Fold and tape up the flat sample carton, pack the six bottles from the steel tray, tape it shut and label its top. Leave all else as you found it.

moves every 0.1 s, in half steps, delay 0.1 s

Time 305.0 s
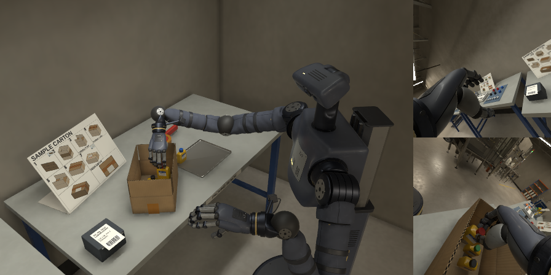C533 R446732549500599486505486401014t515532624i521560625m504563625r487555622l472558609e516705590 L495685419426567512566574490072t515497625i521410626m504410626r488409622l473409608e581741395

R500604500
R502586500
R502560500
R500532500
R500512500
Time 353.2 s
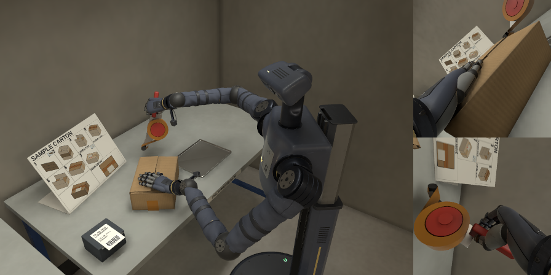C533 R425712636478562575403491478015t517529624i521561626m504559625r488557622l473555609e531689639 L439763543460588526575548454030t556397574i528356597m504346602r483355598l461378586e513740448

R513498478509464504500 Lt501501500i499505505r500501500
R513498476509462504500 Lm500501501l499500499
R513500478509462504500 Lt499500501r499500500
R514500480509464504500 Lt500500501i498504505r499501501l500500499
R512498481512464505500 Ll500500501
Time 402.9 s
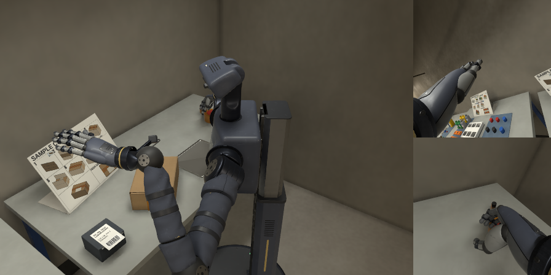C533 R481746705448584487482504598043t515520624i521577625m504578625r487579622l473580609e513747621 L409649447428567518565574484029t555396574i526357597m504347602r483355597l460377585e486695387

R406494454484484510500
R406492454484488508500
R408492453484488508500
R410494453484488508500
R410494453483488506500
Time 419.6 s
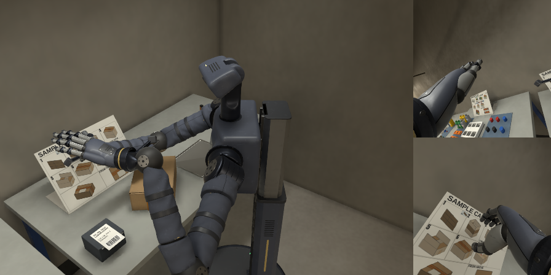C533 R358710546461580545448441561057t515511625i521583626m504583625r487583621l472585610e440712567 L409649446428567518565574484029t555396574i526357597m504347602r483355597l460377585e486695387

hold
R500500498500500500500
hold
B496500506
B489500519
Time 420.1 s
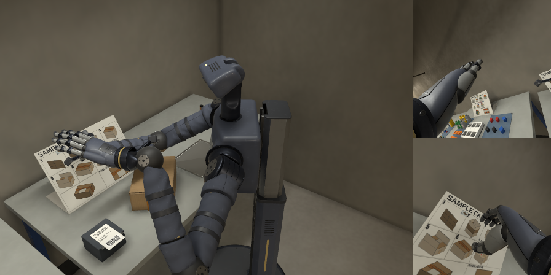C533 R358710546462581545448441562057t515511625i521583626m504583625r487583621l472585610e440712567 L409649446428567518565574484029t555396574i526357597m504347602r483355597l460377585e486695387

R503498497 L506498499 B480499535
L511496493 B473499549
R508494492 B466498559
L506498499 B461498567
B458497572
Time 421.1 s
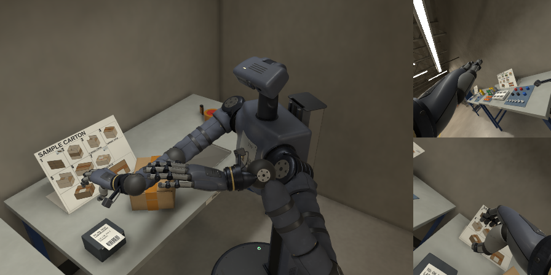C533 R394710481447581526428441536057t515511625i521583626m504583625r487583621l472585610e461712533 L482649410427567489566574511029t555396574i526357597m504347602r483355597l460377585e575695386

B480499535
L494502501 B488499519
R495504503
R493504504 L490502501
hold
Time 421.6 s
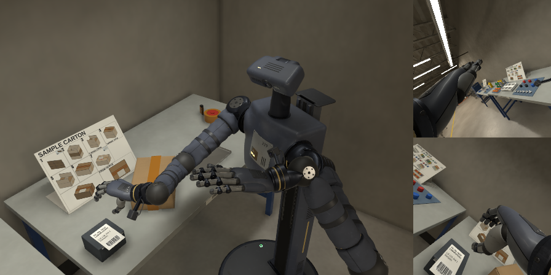C533 R409710467444581520424441528057t515511625i521583626m504583625r487583621l472585610e470712526 L503649406428567480564574518029t555396574i526357597m504347602r483355597l460377585e599695392

R500500500
L504498501
hold
hold
hold
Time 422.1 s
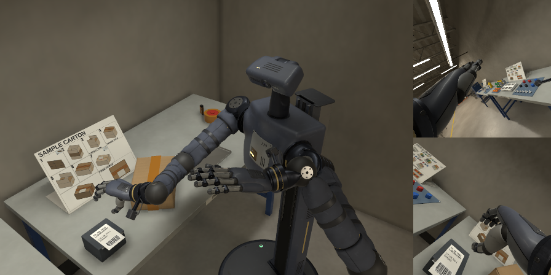C533 R408710468445581520424441528057t515511625i521583626m504583625r487583621l472585610e469712526 L503649406428567480565574518029t555396574i526357597m504347602r483355597l460377585e599695392

R503546497498498492500e496506509 B500500500
R507590494494498485500e492508518
R507610494493498481500e491508521
R505608495493498481500e490504517
R503600497494498483500e491504515
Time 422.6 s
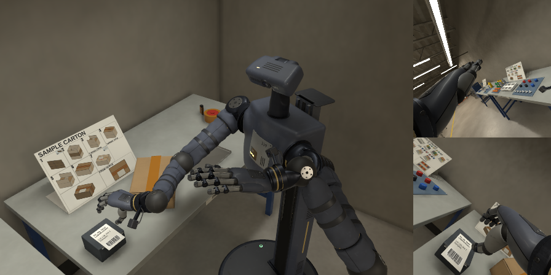C533 R409725466452586517419449529057t515511625i521583626m504583625r487583621l472585610e468713529 L502649406429567480565574518029t555396574i526357597m504347602r483355597l460377585e599695392

R500590500497500486500e500510508
R498578500498500492500e507514502
R494566501e505508503
R488550503e503504503
R483538506e502504501
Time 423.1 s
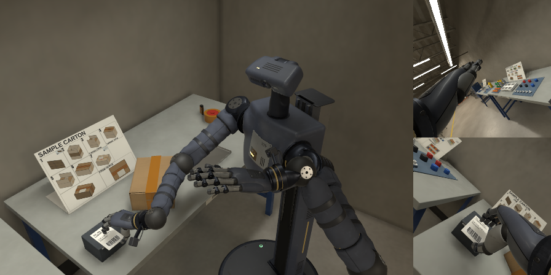C533 R409749466460591514414458530057t515511625i521583626m504583625r487583621l472585610e468715531 L502649406429567480565574518029t555396574i526357597m504347602r483355597l460377585e599695392

R479522507
R476506510
R474500511
R474498511
R479492507
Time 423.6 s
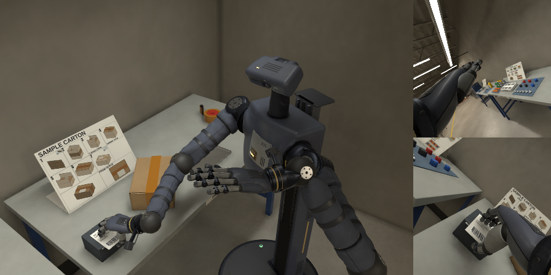C533 R404754468460591514414458530057t515511625i521583626m504583625r487583621l472585610e468715532 L502649406429567480565574518029t555396574i526357597m504347602r483355597l460377585e599695392

R487484505
R495476503
R499476502t500504500i500496500m500496500r500496500l500497500
R502484500t500499500i500495500m500495500r500495500l500496500
R506494499i500492500m500491500r500491500l500493500
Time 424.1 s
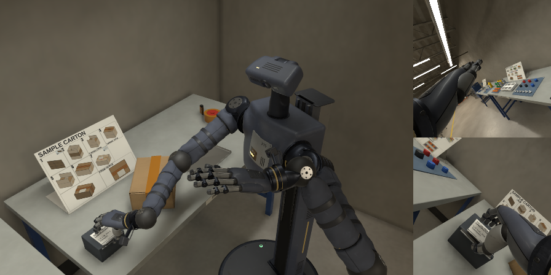C533 R401750469460591514414458530057t515510625i521582626m504582625r487583621l473584610e466714533 L502649406429567480565574518029t555396574i526357597m504347602r483355597l460377585e599695392

R507500496t500502500i500499500m500499500r500494500
R507502496t500508499i500499500m500501500
R508504498t500506500i500493500m500494500r500495500l500496500
R510502498t500512500i500488500m500488500r500491500l500490500
R510502498t500512500i500487500m500488500r500489500l500490500
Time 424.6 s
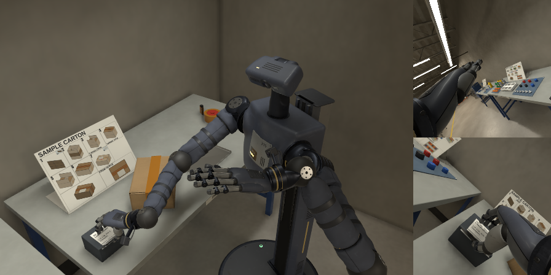C533 R402750469460591514414458530046t515516624i521576626m504577625r487574621l473577610e466714532 L502649406429567480565574518029t555396574i526357597m504347602r483355597l460377585e599695392

R512502497t500505500i500494500m500495500r500495500l500496500
R510502498t500505500i500494500m500495500r500495500l500494500
R508500498t500504500i500494500m500495500r500495500l500494500
R504500499t500505500i500494500m500495500
R502500500t500506500i500493500m500494500r500495500l500494499
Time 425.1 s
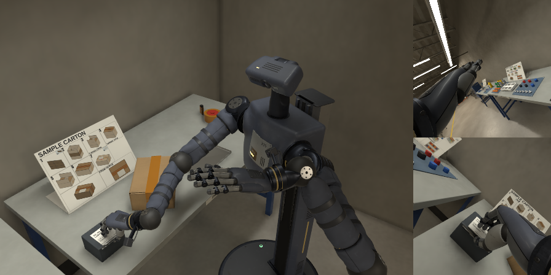C533 R405750468460591514414458530022t515526625i521562626m504563626r487563621l473565610e467715532 L502649406429567480565574518029t555396574i526357597m504347602r483355597l460377585e599695392

Rt500506500i500493500m500495500r500495500l500494500
R500498500t500506500i500493500m500494500r500495500l500494500
R500488500t500506499i500495499m500494499r500495500l500495500
R500476500t499506500m500494500r500495500l500495500
R498468500t499506500r500496500
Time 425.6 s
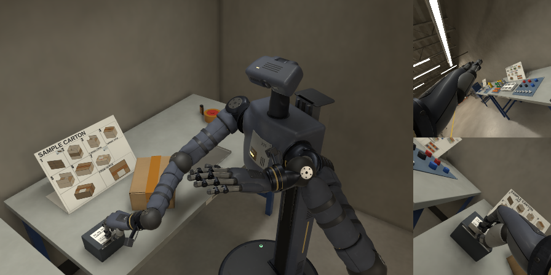C533 R405749468460591514414458530004t516534625i521552626m504555625r487555622l473556609e467714532 L502649406429567480565574518029t555396574i526357597m504347602r483355597l460377585e599695392

R500460500500498500500t500504499i500497499m500501500r500493500l500494500
R506442499501496504500t501507497i499494498m500500499e482478511
R512424497502492510500i499493498
R516412496503492512500t500504498i500496499m500500499
R516410496503492512500t501505498i500496499
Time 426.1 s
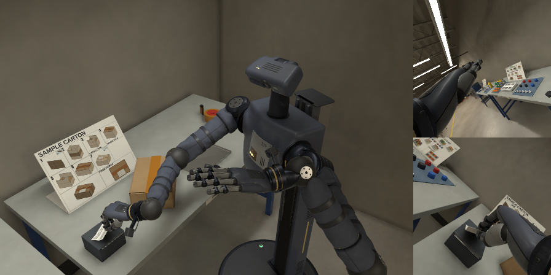C533 R406736467457589513415455527000t515539624i521550625m504553625r487547622l472549609e463710534 L502649406429567480565574518029t555396574i526357597m504347602r483355597l460377585e599695392

R516410496505490511500t501507498m500499500
R514416497505490511500i499496498m500498499e483466506
R508446498t501508498i499495498m500497499e488474503
R504482501i500494498
R500500500500500502500i500494498
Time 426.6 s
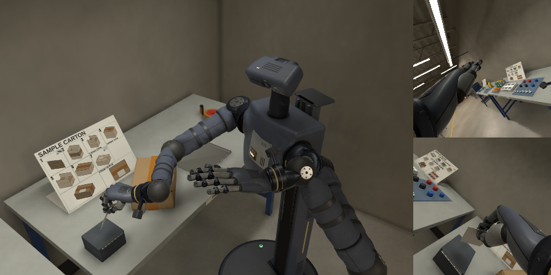C533 R409714466447584512418446519000t515539624i521550625m504553625r487547622l473549609e459702535 L502649406428567480565574518029t555396574i526357597m504347602r483355597l460377585e599695392

R500502500
R500502500500500500500
hold
hold
R500498525494486501500 L478516526501508489500
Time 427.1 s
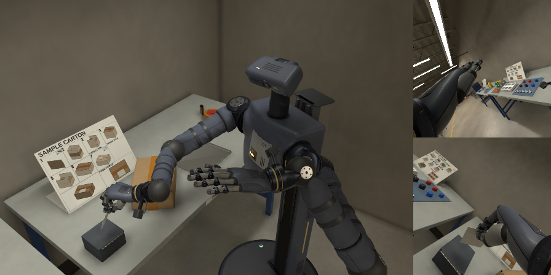C533 R409714466447584512418446519000t515538624i521549625m504552625r487547622l473549609e459703535 L502649406429567480565574518029t555396574i526357597m504347602r483355597l460377585e599695392

R503498551488472503500 L456532553503516479500e470462487
R501500570486466501500t501509497i499494498m500497499 L444536566504518474500e430476485
R503502569486464501500t501511496i499493497 L442538571503518472500e400498486
R509504568486464503500t501512496m500496499 L444540564503518472500
R514506564487464505500t502513496i499492497 L447540561504518474500
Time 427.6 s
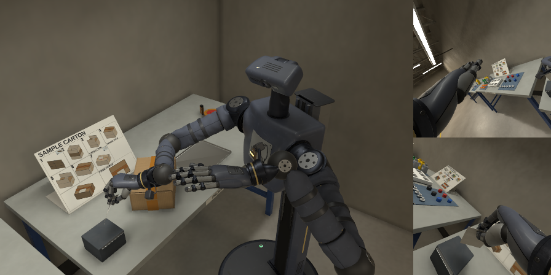C533 R410714478445583492417445504000t515539624i521549625m504552625r487547622l473549609e454708559 L492657419440579490579561511029t555396574i526357597m504347602r483355597l460377585e586690389

R514504554487464505500e509502624 L451540560504518474500
R511504543489466507500t502512496 L454540563502518475500
R509504537489466507500m501496498 L456542563502518477500
R509508535489464507500t501510496i499493497m501497498 L458546562501518481500
R509506537487464507500t502511496i499492497 L461550568499518486500
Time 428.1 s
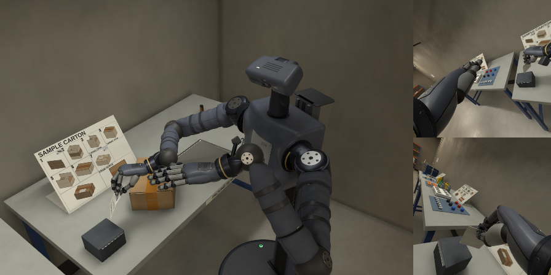C533 R413715490447578465422440484000t515539624i521549625m504552625r487547622l473549609e456709591 L480669436460592501592540498029t555396574i526357597m504347602r483355597l460377585e562689392

R512506538487464507500t502513495 L467554574496516491500
R512506540487464507500m500497498 L472556577494516493500
R512506540488464509500 L478558576494516493500
R512508540490464509500 L483562572494516493500
R512506540489464507500 L489564571495516495500
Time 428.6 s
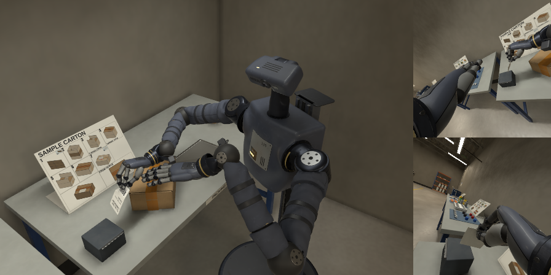C533 R417717499457569441435432467000t514539624i520548625m504552624r487547622l473549609e466705615 L471683455470595503594530482029t555396574i526357597m504347602r483355597l460377585e547694398

R514506540487464507500 L494562567498518499500
R514506540487464507500 L499558562502518501500
R516506539489464507500 L503560559504518501500
R517504543490464509500 L503562561502518501500
R519504549494464508500 L504564563503518503500
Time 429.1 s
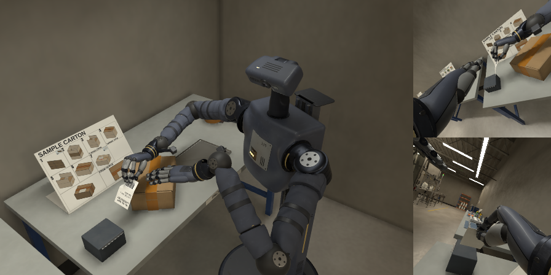C533 R421718509475560424453424456000t514539624i520548625m504552624r487547622l473549609e478706628 L470700473472596506590528467029t555396574i526357597m504347602r483355597l460377585e542704404

R521504557498466507500e541528514 L506566563505518503500
R530496569505466505500e532490529 L508566564504520501500
R539492581514466505500 L507566562502518501500
R543488588517468508500 L508566564502518501500
R545486590517468508500 L508566564502518501500
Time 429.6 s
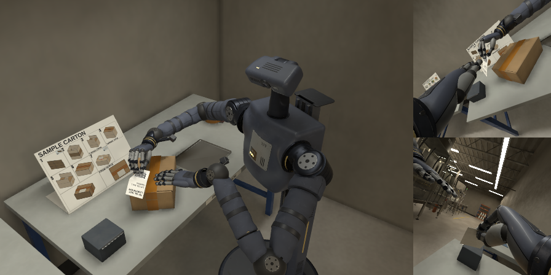C533 R429718527496561421473423442000t514539624i520548625m504552624r487547622l473549609e489708636 L471718490472595514583531453029t555396574i526357597m504347602r483355597l460377585e541716411

R547484589518466506500e526432537 L506566564502518501500
R549482589518466506500e529462526 L506566563504518501500
R549482589518466506500e531490517 L506566563505518503500
R546484585517468504500e530506511 L506562558503516503500
R528490553511478503500 L505538538502510501500
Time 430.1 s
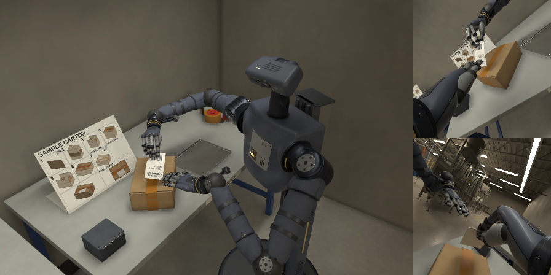C533 R442715551513573433498433426000t514539624i520548625m504552624r487547622l473549609e498696644 L473735507474594521573533441029t555396574i526357597m504347602r483355597l460377585e542727419

R511496518 L501514512
Rt502510497i500494498
Rt502508498i500495498m500497499 L500500498500500500500
hold
hold
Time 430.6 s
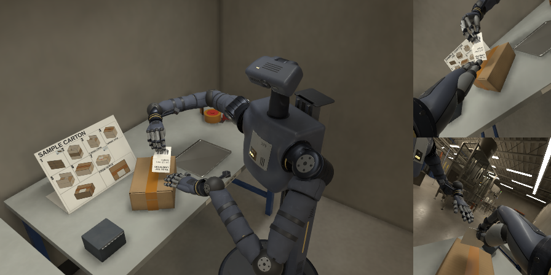C533 R446714558518577438506437423000t514538624i521548625m504552624r487547622l473549609e500697645 L473741512475594523570534438029t555396574i526357597m504347602r483355597l460377585e542730422

R500498500t502509497
hold
hold
hold
R500524502500502500500
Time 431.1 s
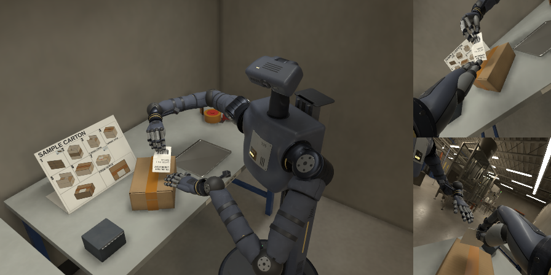C533 R446714558518576438506436423000t514538624i521547625m504551625r487547622l473549609e500697645 L474740512475594523570534437029t555396574i526357597m504347602r483355597l460377585e542730422

R498548507501504498500
R497556511
R494552518500502500500
R494548526
R492544535 L499502502
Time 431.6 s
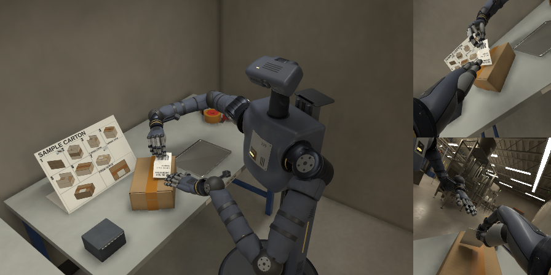C533 R445724561518576438504437423000t514538624i521547625m504551625r487547622l473549609e501699645 L473740512474594523570534437029t555396574i526357597m504347602r483355597l460377585e542730422

R494540533t502511496m500499499 L491512521
R494538524 L482524542
R495536520 L477532555
R494534518m500498500 L474534558
R498532515t502510497 L475534558
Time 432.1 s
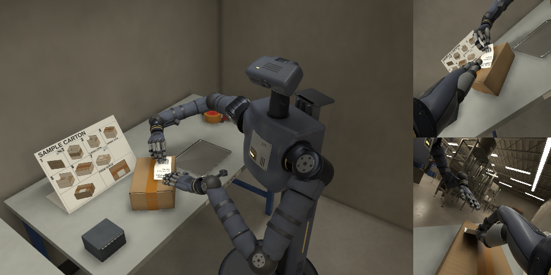C533 R443735568518576438504436423000t514537624i521547624m504552624r487547622l473549609e502702644 L470745520475594523570534437029t555396574i526357597m504347602r483355597l460377585e539733428

R499528511 L475534558
R498526507 L475534558
R498524507 L476530553
R499516504 L486520534
Rt501510497r501498499 L495506512
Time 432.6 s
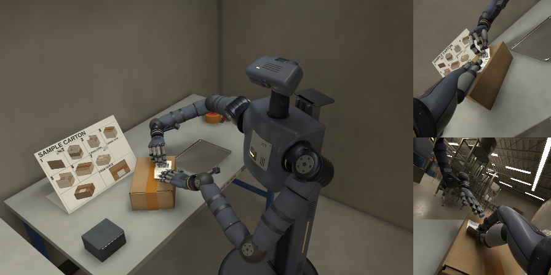C533 R443743571518576438504436423000t515537624i521547624m504551625r487547622l473549609e501704643 L463754535475594522570534437029t555396574i526357597m504347602r483355597l460377585e533738443

R501502498t501512496i499495498m500499499
Rt501514496m500498499
Rt501515495i499494498
hold
Ri500493497 L498500500
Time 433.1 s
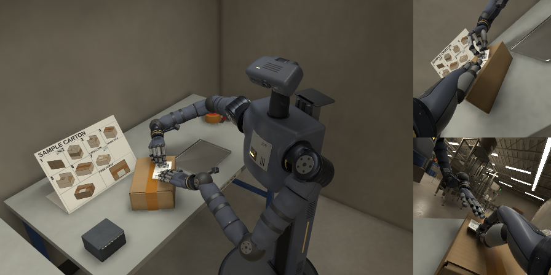C533 R443743571518576438504437423000t515537624i520547625m504550625r488547622l473549609e501704643 L463755537474594523570534437029t555396574i526357597m504347602r483355597l460377585e533738445

L498500499
hold
hold
hold
L499514502
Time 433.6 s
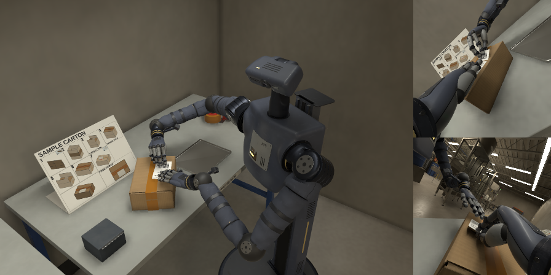C533 R443743571518577438504437423000t515537624i522548625m504550625r488547622l473549609e501704643 L462755537474594523570534437029t555396574i526357597m504347602r483355597l460377585e533738445

L497530505
L495536505
Rt500510497i499494498 L497534505
R500498498t500504499i500498499m500499500r500499500 L499524504
R501496498t500499500i500501500m500501500r500501500l500501500 L500518502
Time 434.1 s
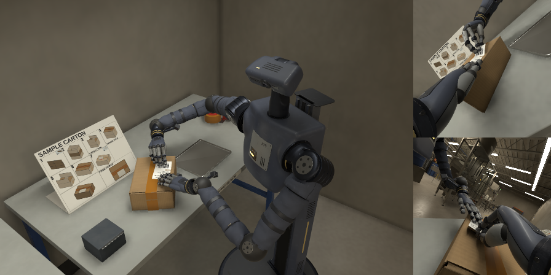C533 R443743571517577438504437423000t515537624i522548625m504550624r488547622l473549609e501704643 L461762538474594523570535438030t555396574i526356596m504345599r482355597l460377585e535740446

R501494498t500498500i500502500m500503500r500502500l500502500 Lm501503503r500501501
R501494498t501500500i499500500m500501500r500501500l500501500 L500512500i501502502m501503504r500501502
R500492500t502499500i500501500m500502500r500502500l500502500
R498490507t502495500i500508500m500508500r500508500l500508500 Li501503503r500502503
R494488524t502485499i500517501m500512500r500521500l498520501 Lm500505506r500502502
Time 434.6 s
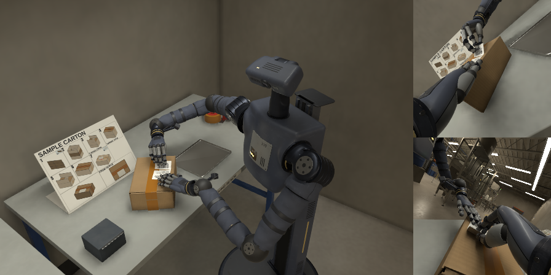C533 R443742571518577438504437423002t513534625i521549625m504552624r488549622l473551609e501703643 L461762538472593524569537438031t555396574i527355594m504344599r483353596l460377585e536741446

R490486544t502494500i500508501m500505501r500508500l500506500 Lr500501502
R490490560t501494500i500509501m500506501r500509500l500509500 L500510500i501503504r500502502
R495494569t500508500i500497499m500497500r500495500l501497499 Lm501505506r500503503
R499498579t500509500 Lm501506507r500502502
R500504582i499494500m500495500r500494500l500493499 Li501504505r500503504
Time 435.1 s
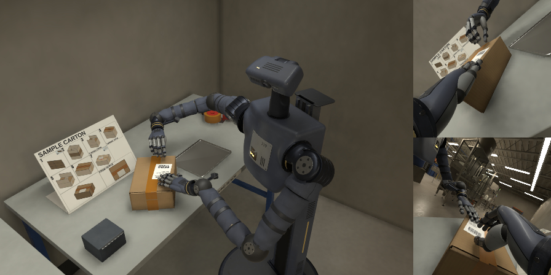C533 R441739585517577438504437423018t515528624i521561625m504561625r487562622l472563610e503702645 L461762538472593524569537438031t555396574i527355595m504345600r482354596l460377585e536741446

R502516574t500506500m500496500r500494499 L500510502r500503504
R504530557t500505500i500496500m500496500r500494499l500495500 Lm500506507
R504548534t499505500i500494500m500495500r500494500l500495500 L501510504r500503503
R504558516t500505500i500494500m500495500 L501508506m501506506
R502552500t500505500m500496500l500497500 L500508508r500502502
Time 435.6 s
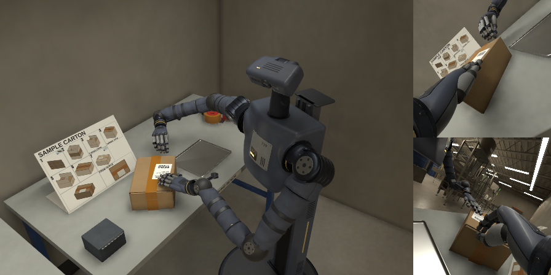C533 R442747600518576438504436423001t515538625i521554626m504554625r487553622l472555609e503703644 L461762539472593525569537439030t555396574i527356597m504346601r482355598l460377585e536741447

R501538489t500501500i500497499m501500500 L501508512
R499522490t500506498i500495498m500498499 L502508524m502505505
R500510494t501512496i500493497m500497499 L503508534r501501501
R501508496t502516494i499492496m500497499 L503508543m502505505e477494533
Ri499492497m500499500 L501510545i501502501m502505506r502501501e470486528
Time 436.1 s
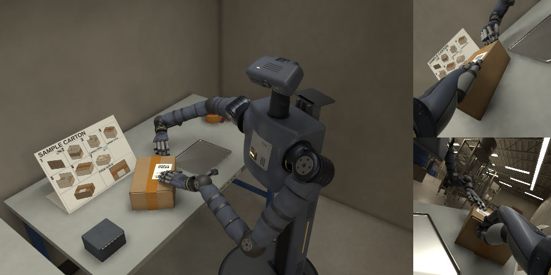C533 R443754598517576438504436423000t515542624i522551625m504548624r487551622l472553609e502706643 L461761544472593524570537439028t555396574i527357598m503348602r481356598l460377585e535742451

L501510545e465478523
L501508545m503505506e463474524
L501508545i500501501m503505505r501501501e463474524
L501510543r501500500e465474523
L501510527e475480517
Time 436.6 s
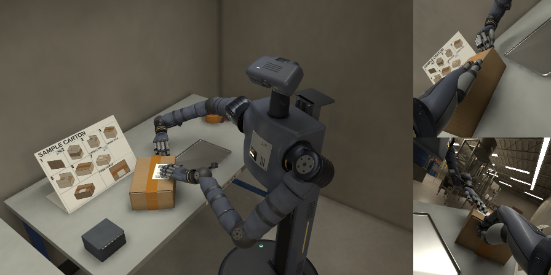C533 R443754598517576438504437423000t515543624i521551626m504548624r487551622l472553609e502706643 L461761556472593524570537439028t555396574i527358597m504347602r483356598l460377585e527737457

Li500501502
Lr500500501
hold
R498500500t502516493i499489495m500498499 L500502500m503505505
R496492516t504528486i498483492m501495497 L501474498497502497500r499501501e472470487
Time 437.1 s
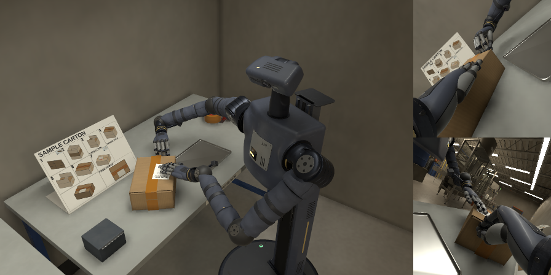C533 R443754598518577438504437423000t515543624i521551626m504548624r487551622l472553609e502706643 L461761558472593524570537439029t555396574i527357597m504347602r483355598l460377585e525736459

R493480531t505532482i497480490m501494496 L502442493500500498500m503504505r499499498e459452475
R491468539502504501500t504522489i498488494m501498498r500502500l500503500 L505424478500498502500i500499499m501500500e459442461
R491460537503508503500t502505497i499497498m500503500r500503500l500504500 L514424459500498502500m498496496r500498497e473450449
R490452535503512505500t501484502i500511500m500515502r500514500l500511500 L521430437500496502500i500498498e494466437
R488446536503514505500t500490502i499505500m499506501r500505500l500504500 L525434421502492501500i500499499m498497497e511478429
